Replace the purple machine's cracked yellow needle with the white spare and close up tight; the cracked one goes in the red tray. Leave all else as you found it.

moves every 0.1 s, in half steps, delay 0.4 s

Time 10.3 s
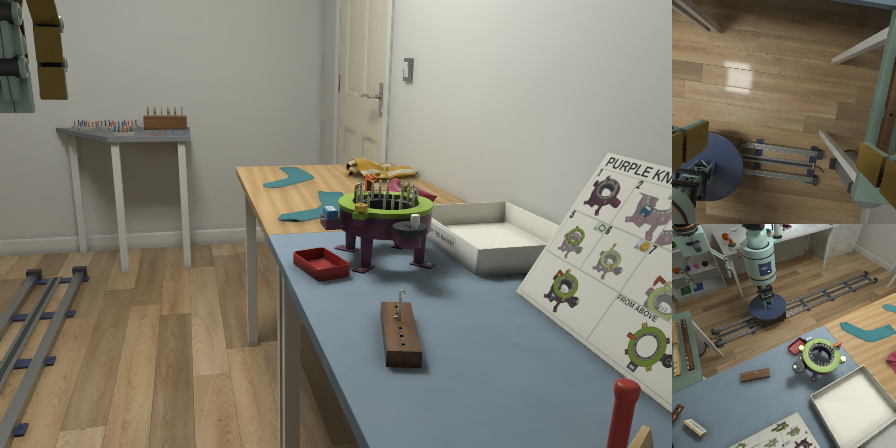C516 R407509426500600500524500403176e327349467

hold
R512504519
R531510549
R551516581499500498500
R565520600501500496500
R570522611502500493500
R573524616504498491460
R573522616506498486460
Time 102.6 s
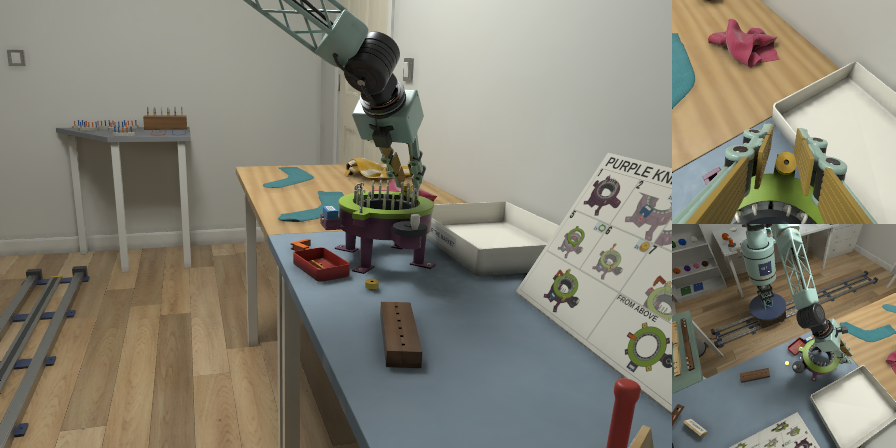C516 R538558577533574559588498453032e409436517

R538508579
R513516552499504496500
R483502492
R480494452
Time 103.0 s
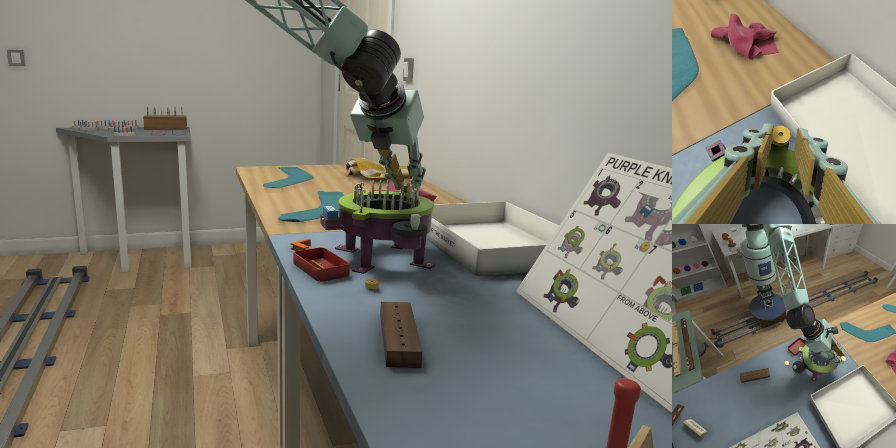C516 R539558574529575559589501455032e411440516

R489500453
R490506472501500502483
R499498496499500502500
hold
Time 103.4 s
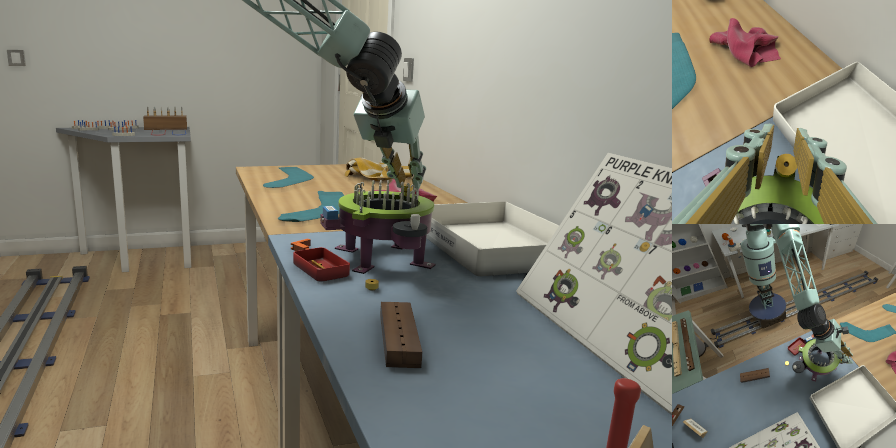C516 R539559579531575558589499453029e410440520

hold
hold
hold
R503500503500514500500
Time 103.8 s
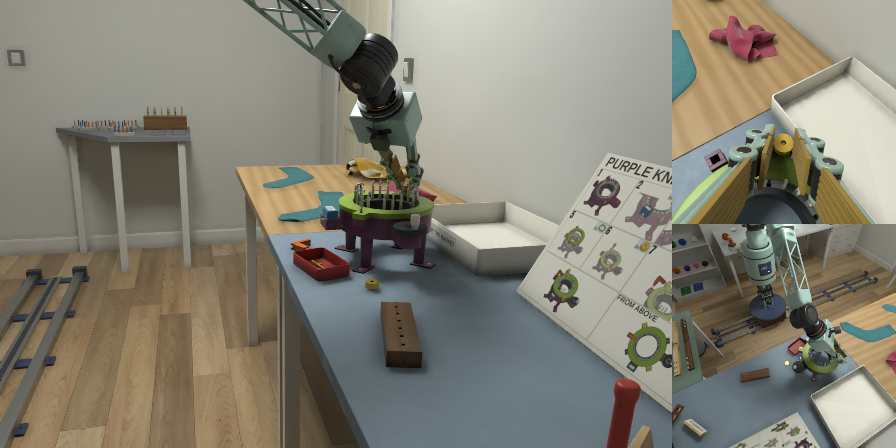C516 R538559574532575558588500453024e410437516

R501500504500526500500
R501500504500536500500
R501500502499534504500
R501500502500534506500
R501500502501530504510
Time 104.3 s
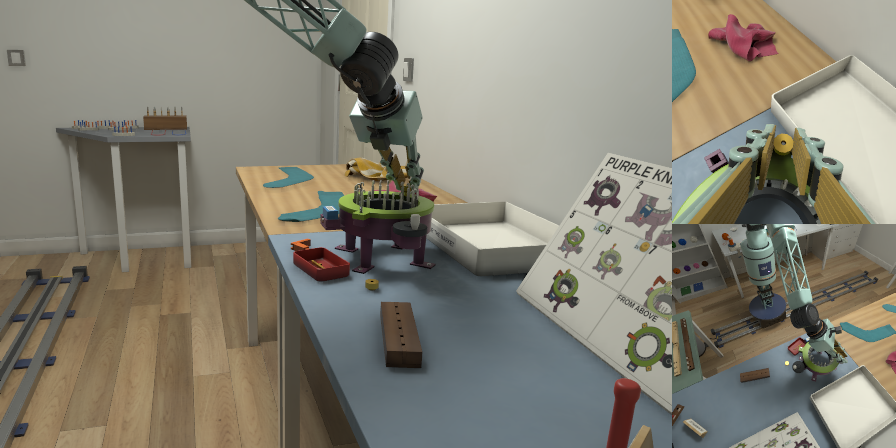C516 R538559574535574557586499448024e408432517

R500500500501520502508
hold
hold
hold
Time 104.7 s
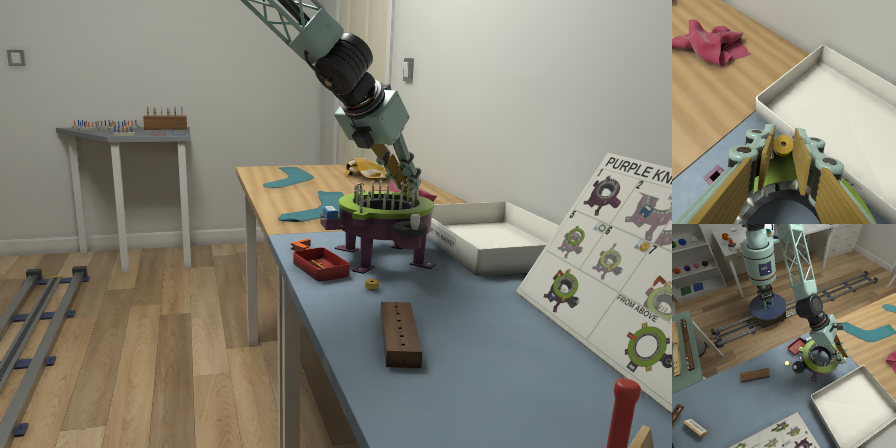C516 R538560574548575546570499429025e404424524

R499500502
hold
hold
hold
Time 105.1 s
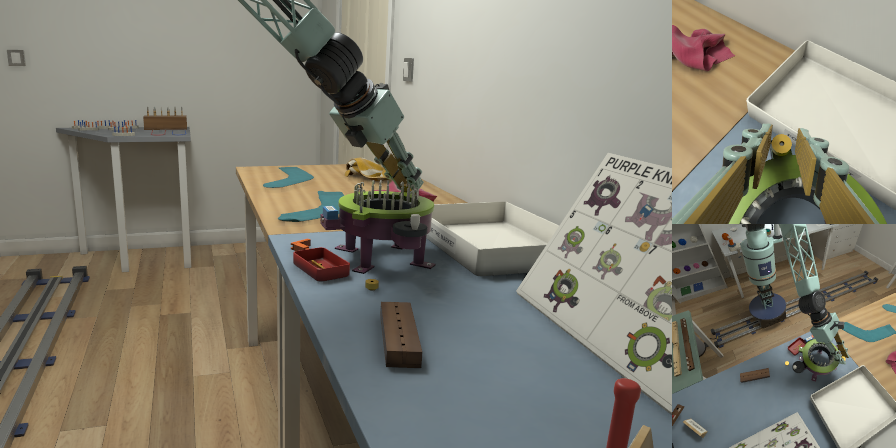C516 R538560574550575543566499425033e403423524

R499474498
R494450493
R473434472500496500500
R453444445499492502500
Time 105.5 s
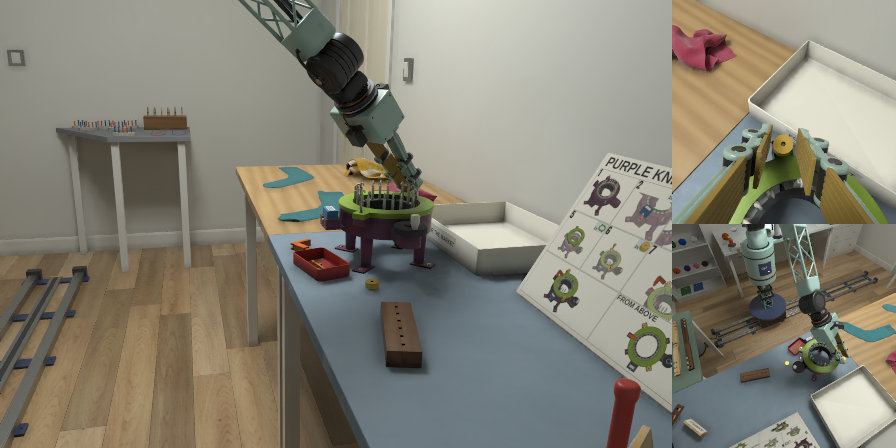C516 R538559574550575543566500425033e403423524

R437456414499488502500
R430466395499486504500
R432482387497486505500
R436492381497484505500
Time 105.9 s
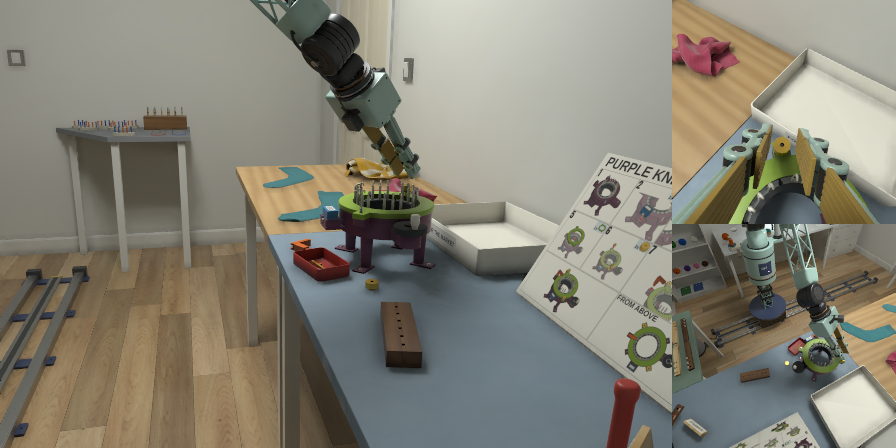C516 R533548569549575544567499426033e398413520

R445504376498484507500
R456520371498482507500
R469540373498482507500
R482558380497484505500
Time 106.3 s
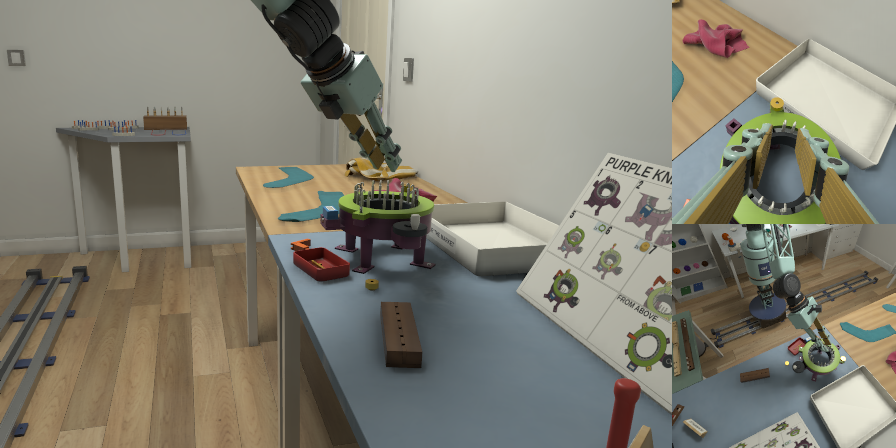C516 R519543546545576547574498433033e392401505

R496582393497486505500
R505600409497488503500
R510616433497490503500
R509622454498492501500
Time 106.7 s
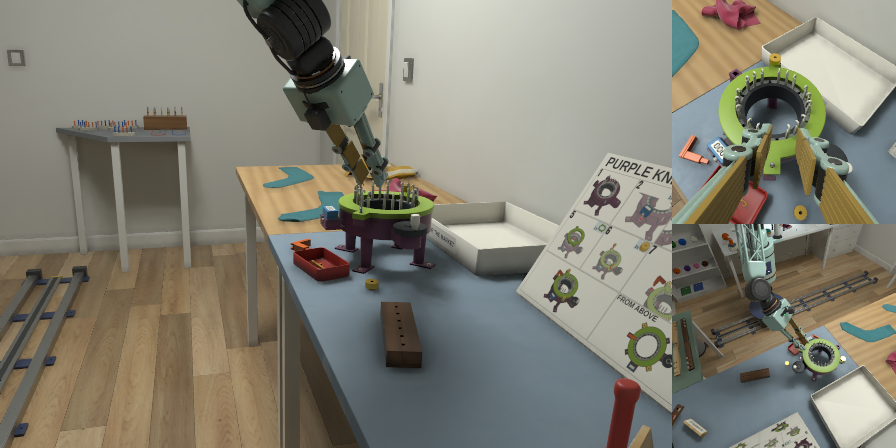C516 R512548524539577551580499440033e392402492

R507610475
R503588489
R501550498498502499500
R500522500
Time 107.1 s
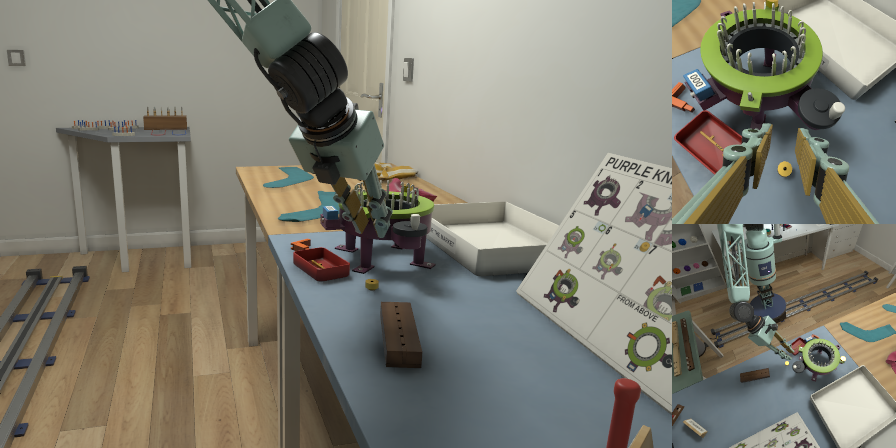C516 R513572506531579553586501449033e403424476

hold
hold
hold
R502514499
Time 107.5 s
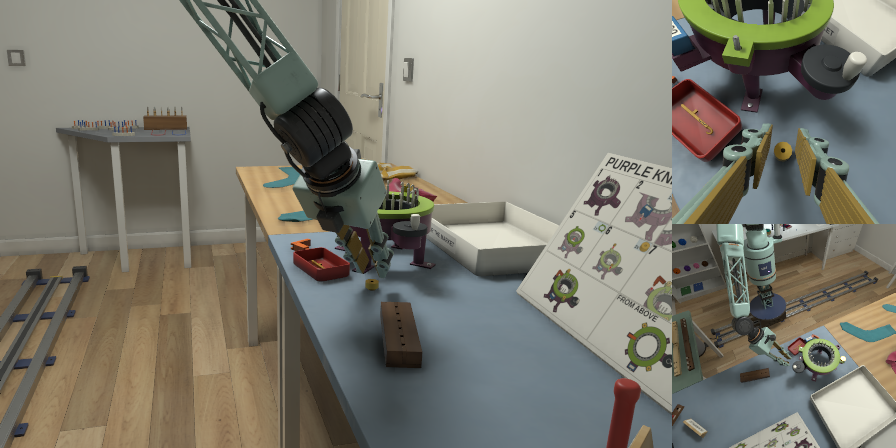C516 R514585504531579553586500449033e406434475

R504526499500502500500
R502532499
R500524500
R500514500
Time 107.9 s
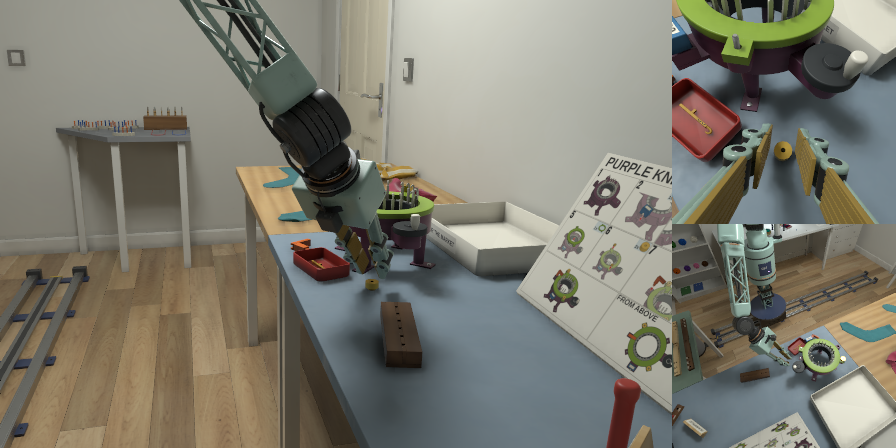C516 R514585504532579552586500449033e406433475

R500508500
hold
hold
hold
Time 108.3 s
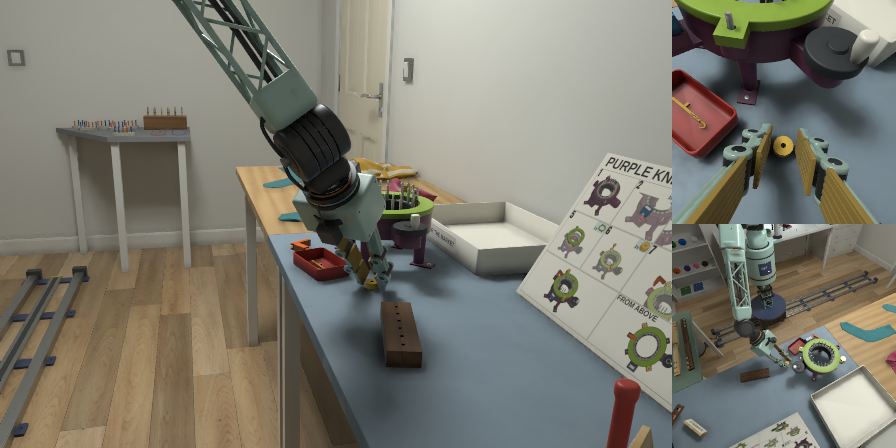C516 R514591504532579552586500448033e408437475

R500500500500500500480
hold
hold
hold
hold
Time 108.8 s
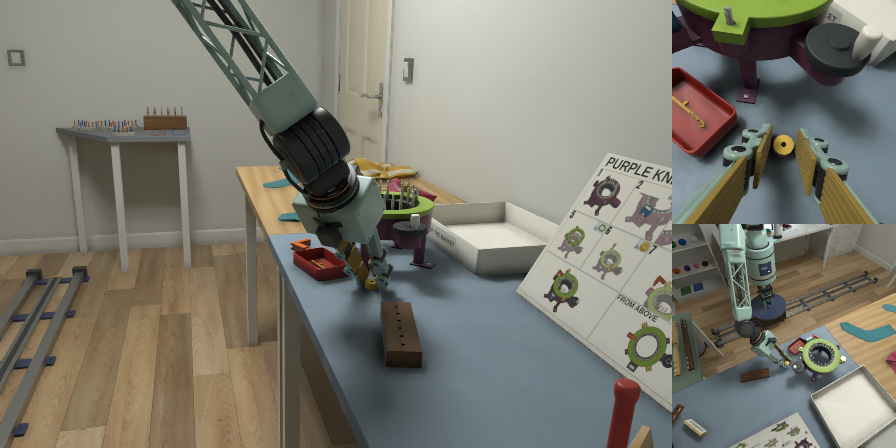C516 R514591504532579552585500448033e408438475

hold
hold
hold
R500470500
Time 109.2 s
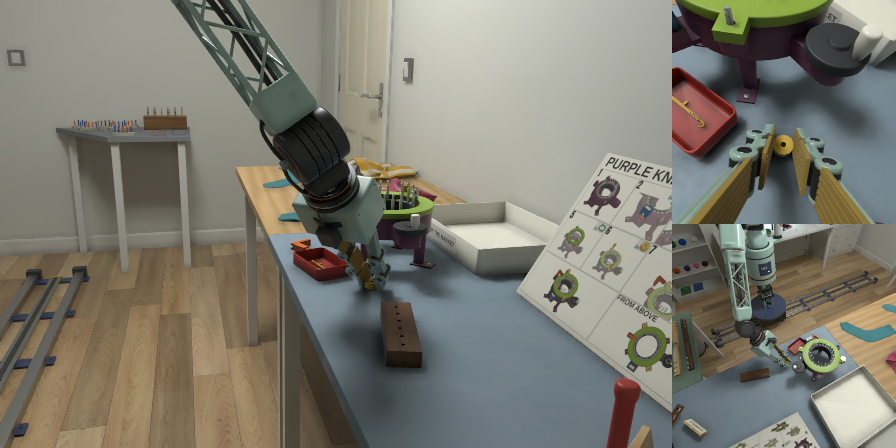C516 R514591504532579552585500448024e408438475

R499438504
R496402514
R494388529
R489382549
R485388565
R482408582
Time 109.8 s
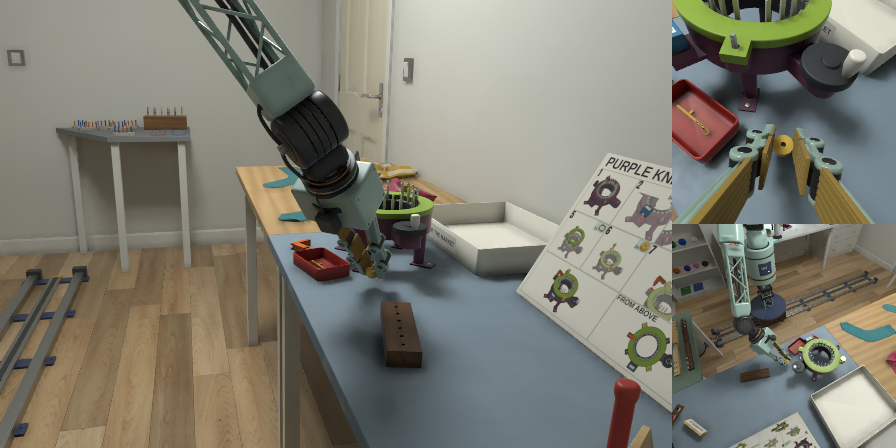C516 R514580505533579552585499447024e405429476

R480430583
R487470562
R495504533
R498520513502498501500
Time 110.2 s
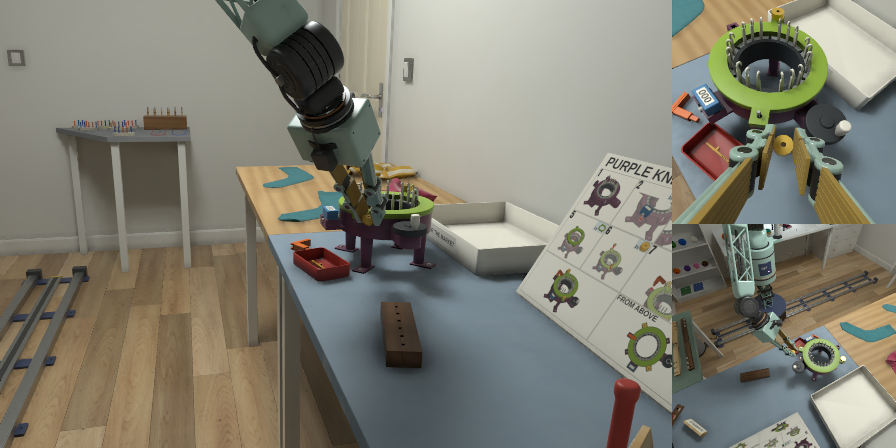C516 R512560515533579552585499447024e399415482

R499514502
hold
hold
hold
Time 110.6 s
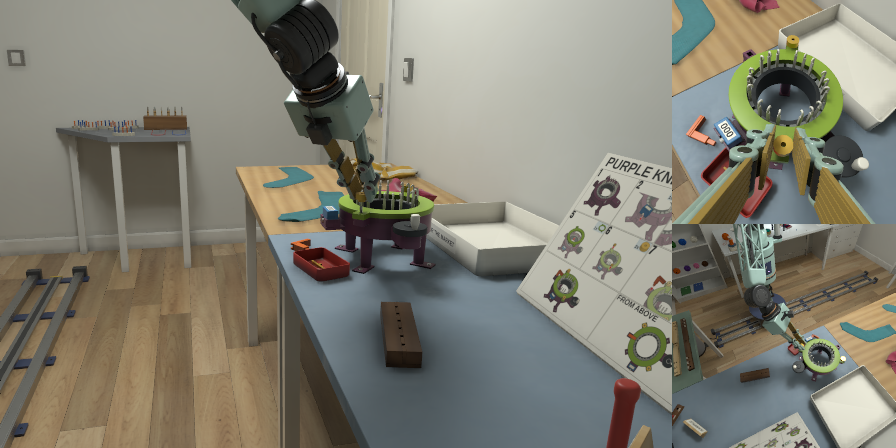C516 R509555526532580551585500448024e395407491

hold
hold
hold
R500504500
R500508500
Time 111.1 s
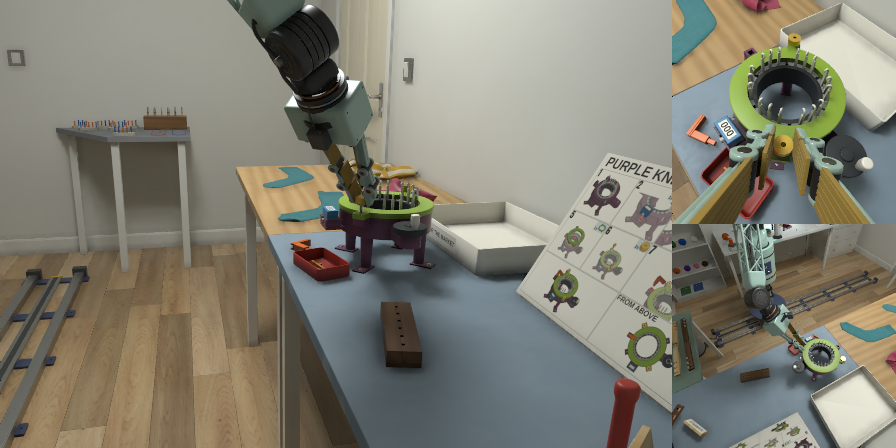C516 R509556526532579552585500448024e396408490

R500510500
R498510501
R500510500
R500510500
hold
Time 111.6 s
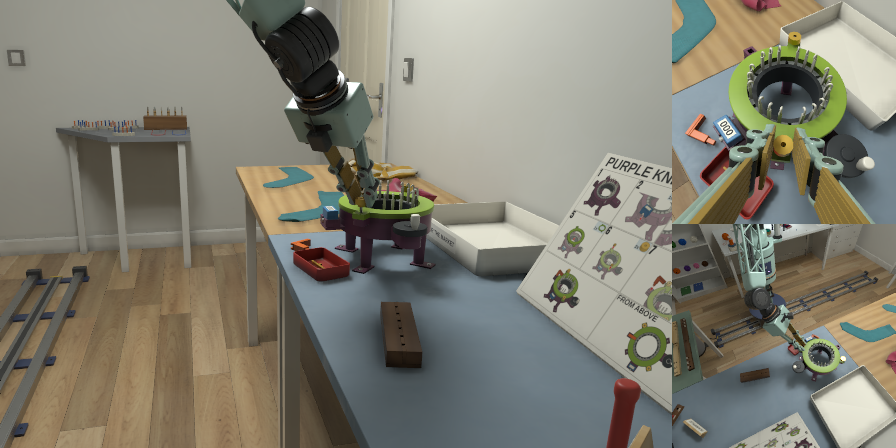C516 R509557526532579552585500448024e397409490

R500500500500502500500
hold
R500500500500500500510
R500500500500498500505
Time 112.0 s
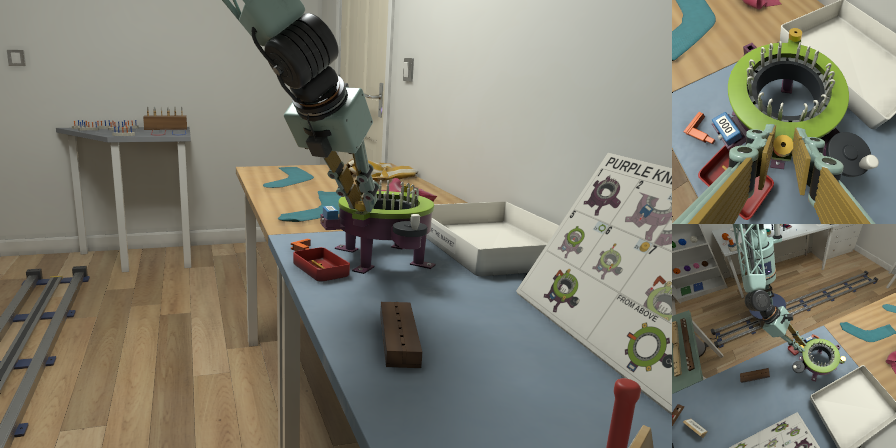C516 R509559526532579552585500448024e397410490

hold
hold
hold
R509502508
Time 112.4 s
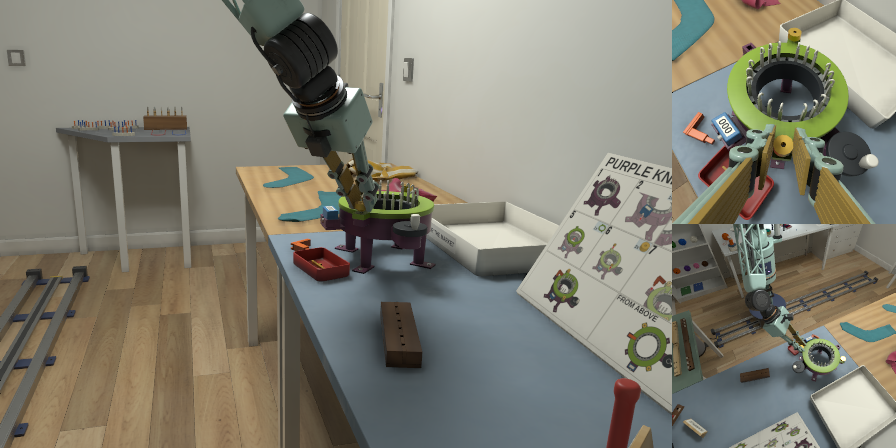C516 R509559526532579552585500448028e397410490

R525504520502500499500
R518506526
R495504520
R469500488
R452498443
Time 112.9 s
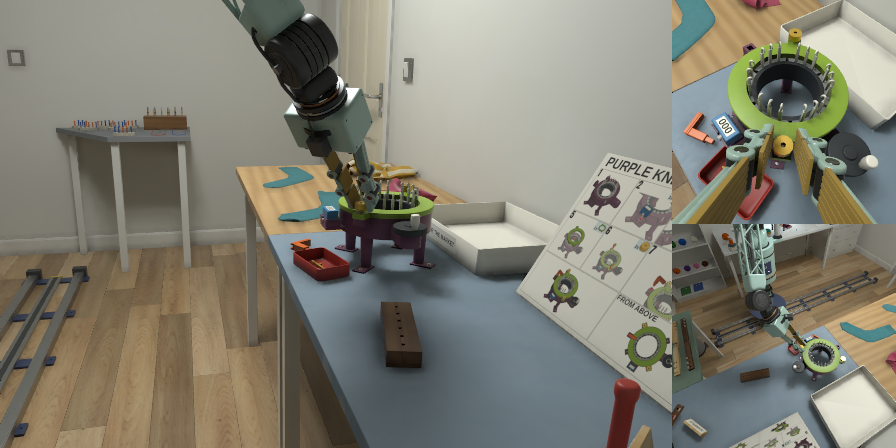C516 R510559526532579552585500448029e397410490

R459500431
R488500453
R529502506
R548502557
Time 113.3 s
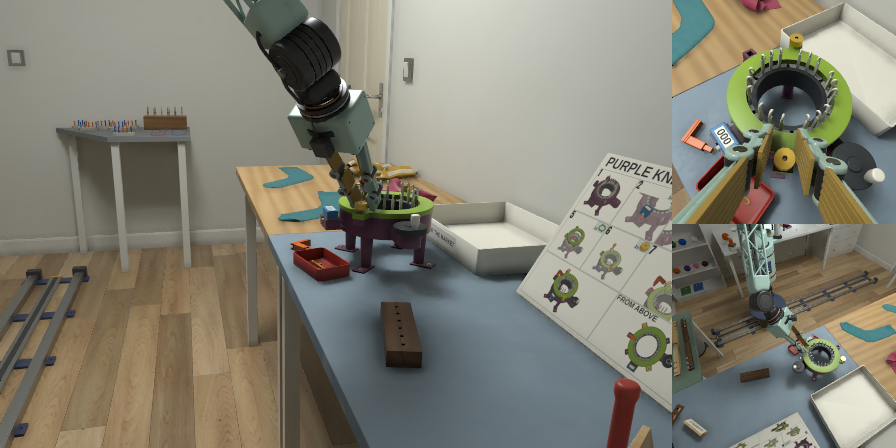C516 R510559529533579552585499448031e398411492

R539500570
R511502547
R473498493
R454502449
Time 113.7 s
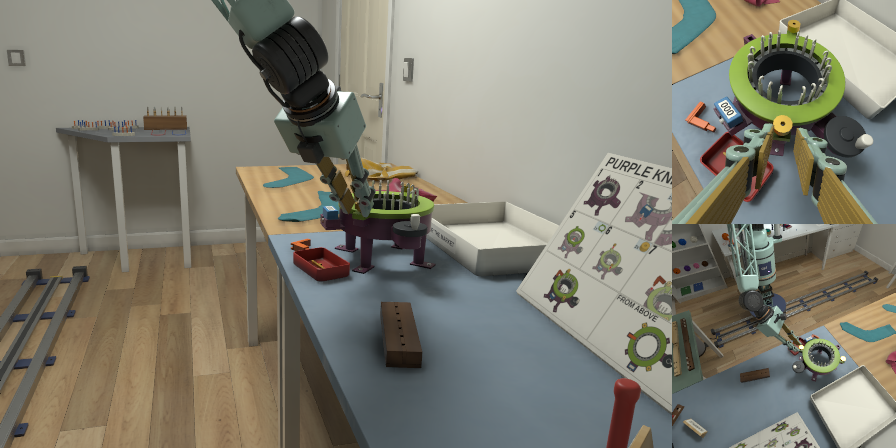C516 R507560521532578553586500448031e397410486

R459502431
R488500451
R529502506
R548502557
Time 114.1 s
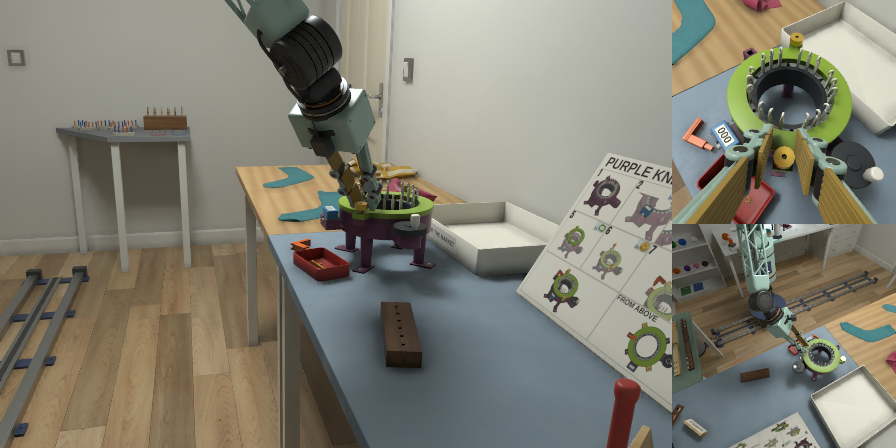C516 R509559528533579552585499448031e397409490

R539502570
R512502549
R474498495
R454502449
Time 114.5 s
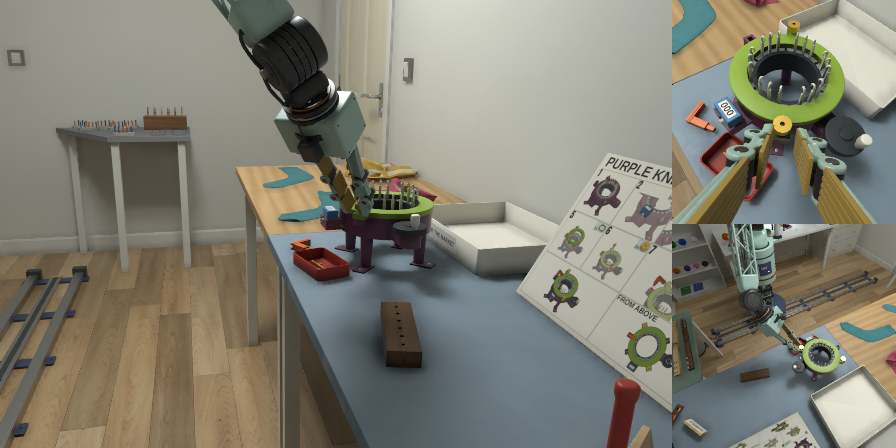C516 R507559521532578553586500448030e397410486

R459504431
R487500450
R528502504
R548502557
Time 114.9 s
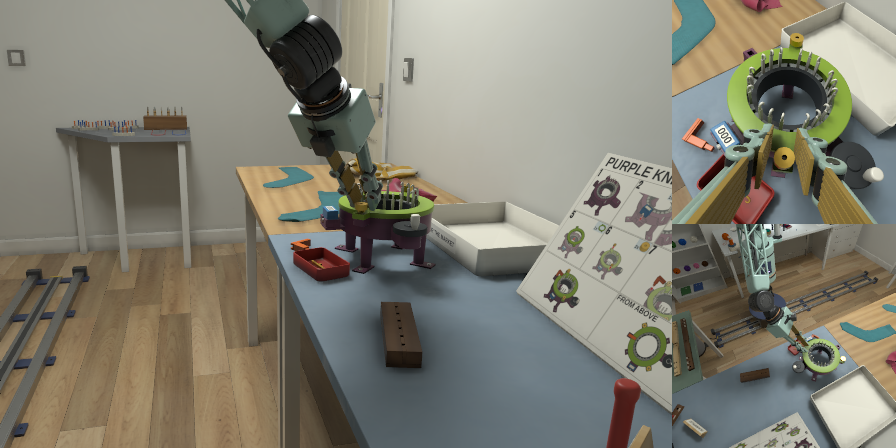C516 R510559529532579552585499448031e398411492

R538500572
R512502549
R473496493
R454504449
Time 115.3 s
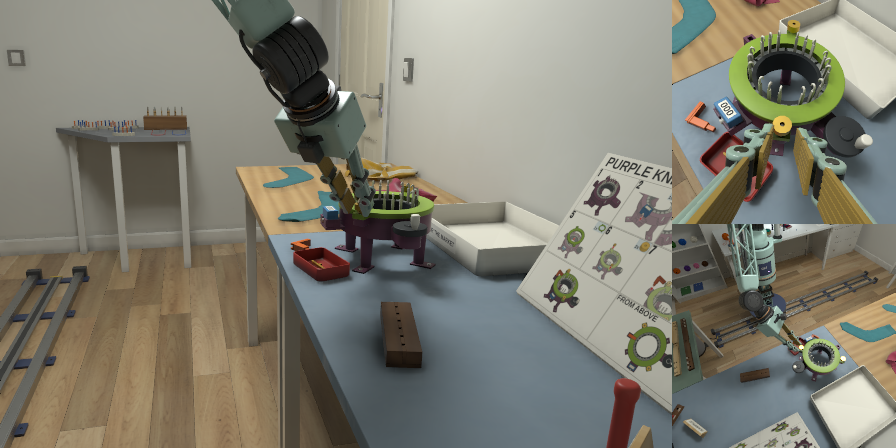C516 R507559521532578553586500448030e397410486

R459504431
R488502451
R528502504
R547502555
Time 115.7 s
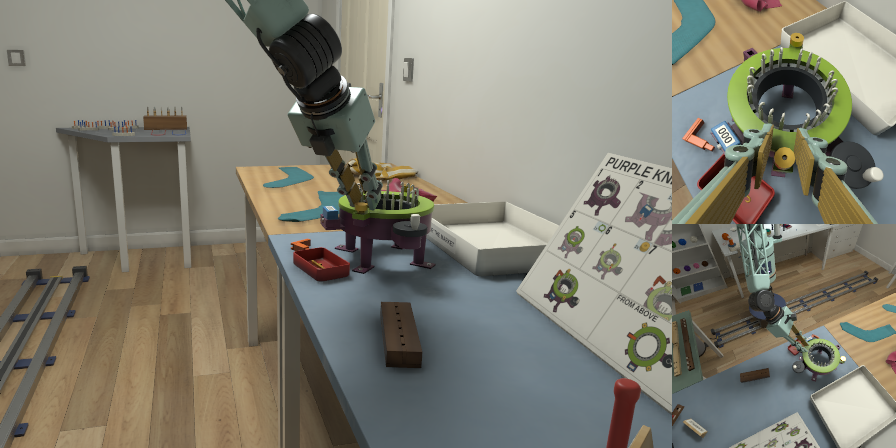C516 R510559529532579552585499448031e397410492

R539498570
R513500550
R473496493
R453504447
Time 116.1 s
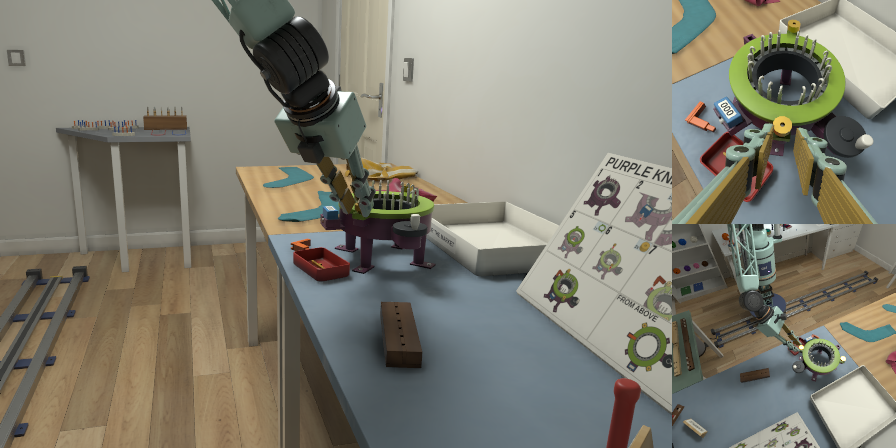C516 R508559522531578554586501449031e398412488

R459506431
R488500451
R529502506
R549502554
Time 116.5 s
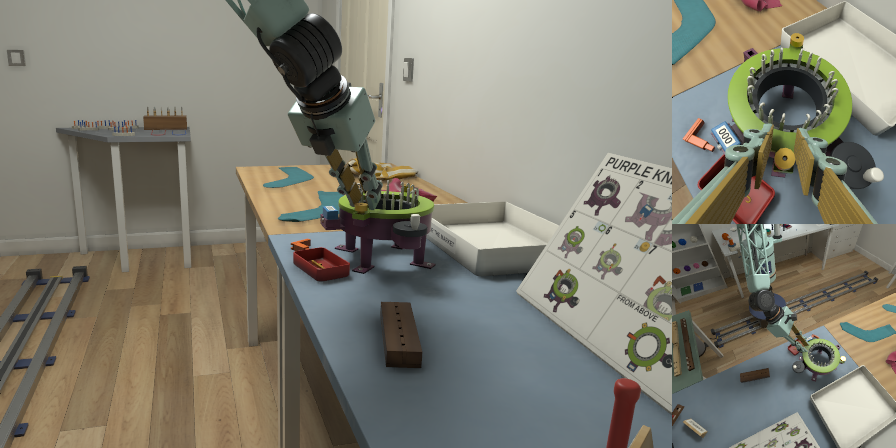C516 R509559528533579552585499448031e397409490

R537498570
R512500549
R473496493
R454504449
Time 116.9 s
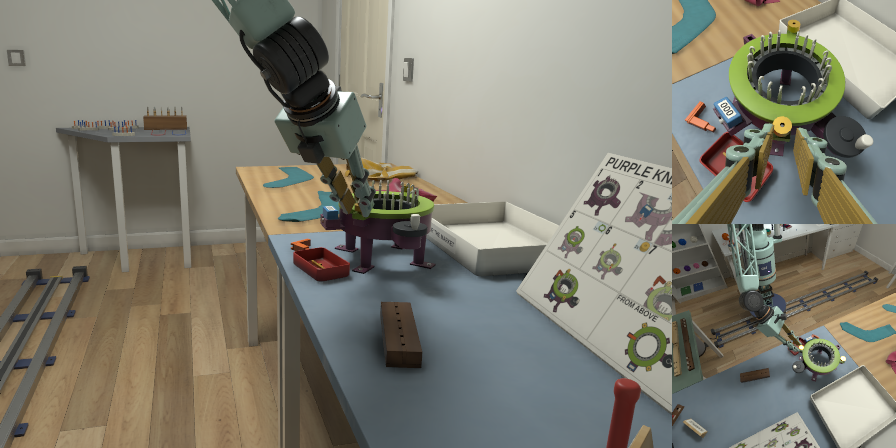C516 R507560521532578553586500448030e397410486

R458506429
R485500450
R526500503
R549500554
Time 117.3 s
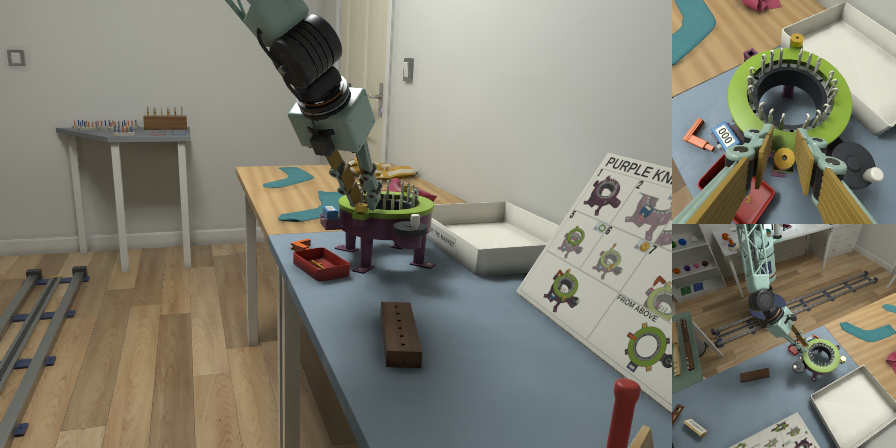C516 R509559528533579552585499448031e397409490

R538500572
R519510563
R487512514
R454498443
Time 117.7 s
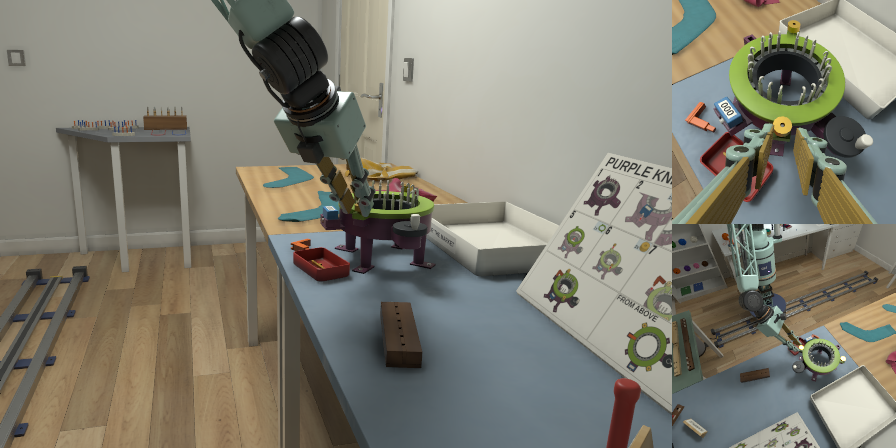C516 R507559520533578553586500448030e397410486

R458506427
R481504443
R521498500
R548500557
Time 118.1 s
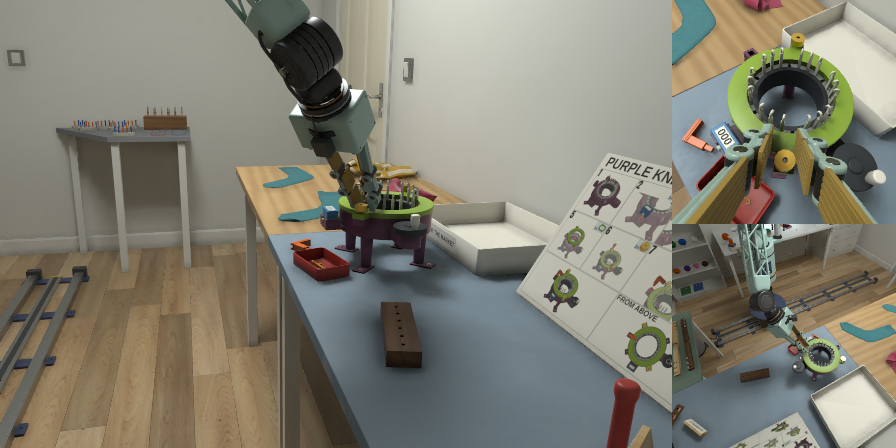C516 R510558529533579552586498448032e397409490

R536500575
R522508567
R501512525
R487498477503504495484
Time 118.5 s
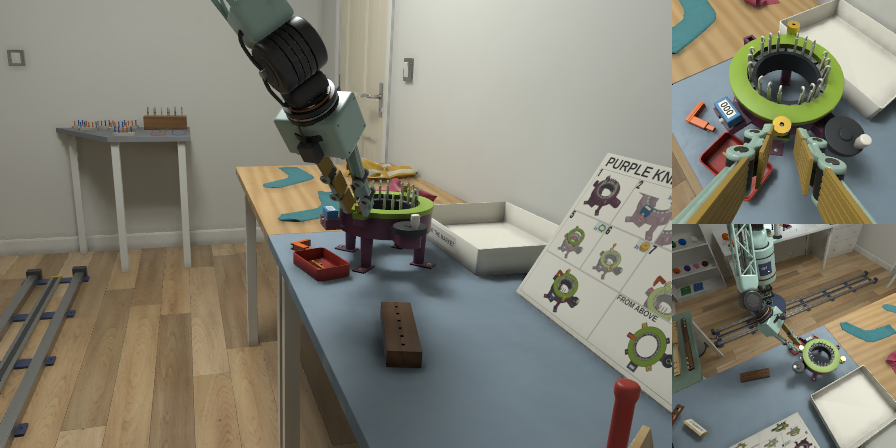C516 R507559521531579553586501449030e397411487

R489504470
R489502476
hold
hold
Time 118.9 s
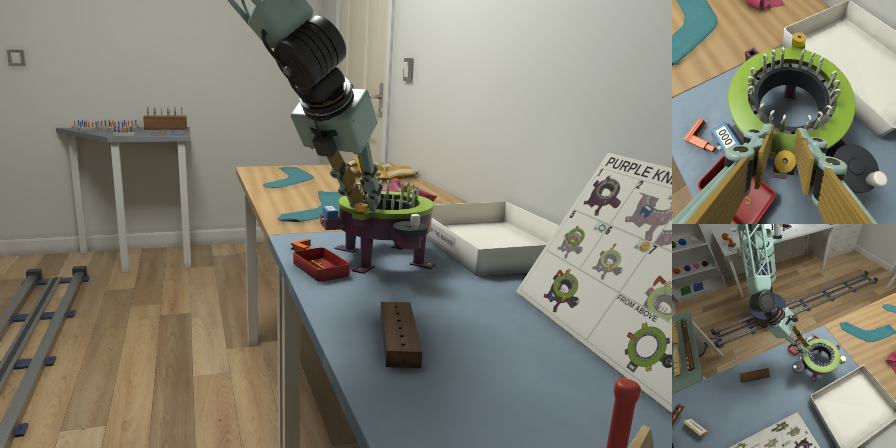C516 R510559530531579552586500449030e398411492

hold
R494498495499514502500
R494498495499528502500
R494498495498536501500
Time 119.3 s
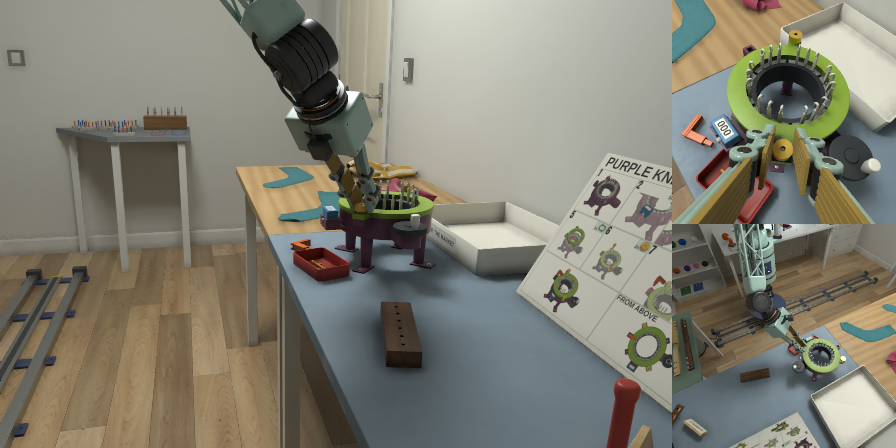C516 R510560527532578553586500448024e398411490

R494498495499534504500
R495498497500532506500
R495498497500530506510
R495498497499522502508
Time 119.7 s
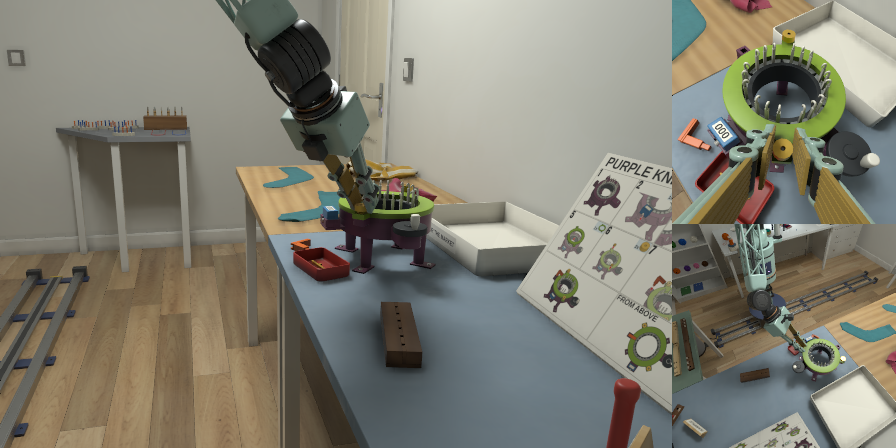C516 R510560527538578550581499441024e396409491

R495498497501510504500
hold
hold
hold
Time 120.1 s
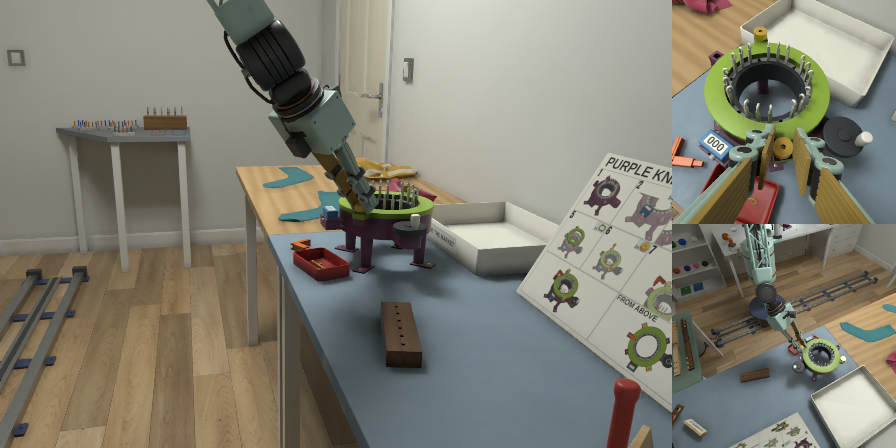C516 R509560527548578539564499424024e393403497

hold
hold
hold
hold
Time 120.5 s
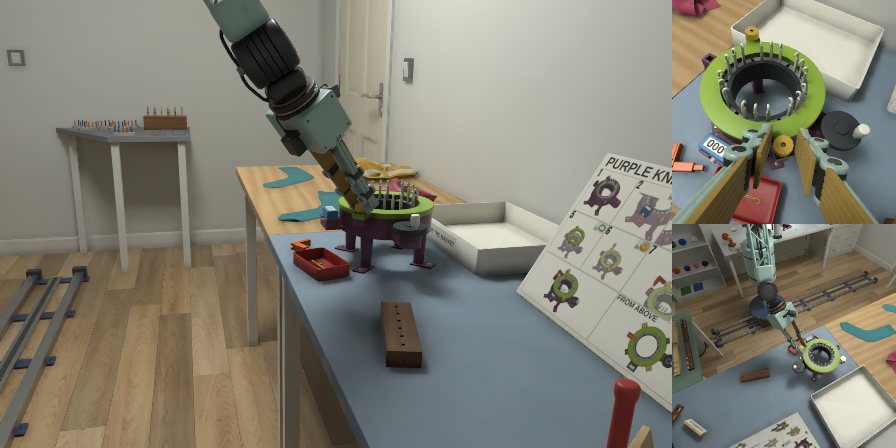C516 R509559526549579538561500421033e393402498

R500470500
R498440501498498501500
R488416503490494501500
R479418508482488501500
R473426514476486503531
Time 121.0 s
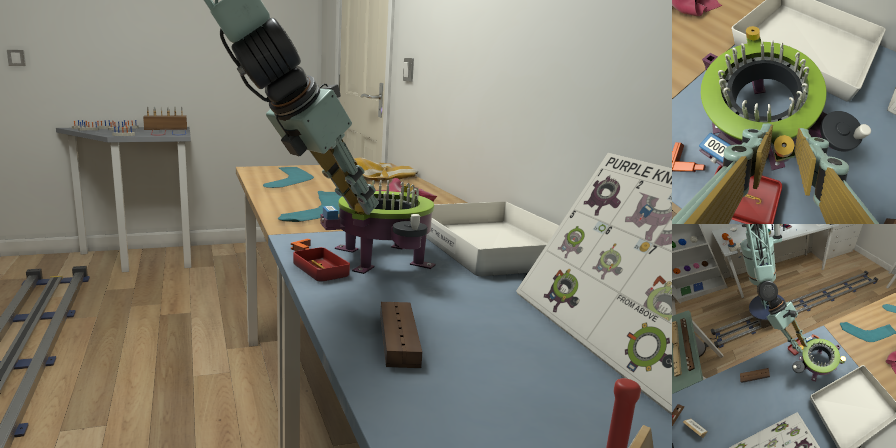C516 R509559527549579538561500421033e393402498

R468448513472484504500
R468472518470482505500
R466484518470480505500
R466486518468482505500
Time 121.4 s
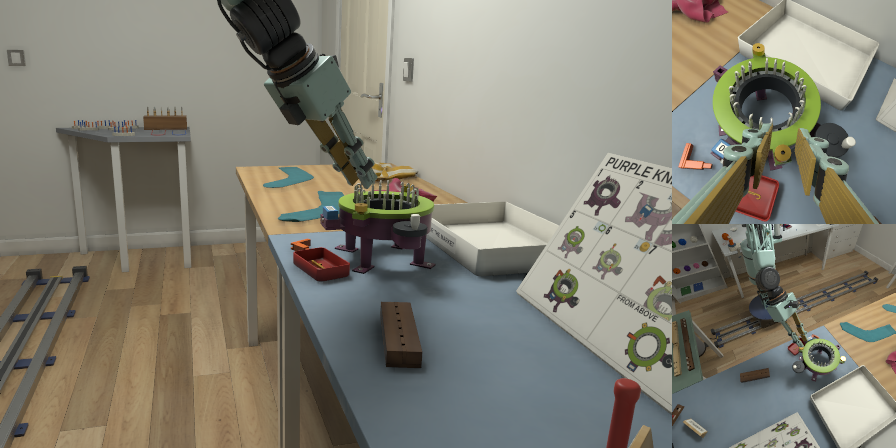C516 R506543528547581534565494425033e383388502

R464496519468482503500
R467508522468482503500
R467510522468482505500
R467512524468482505500
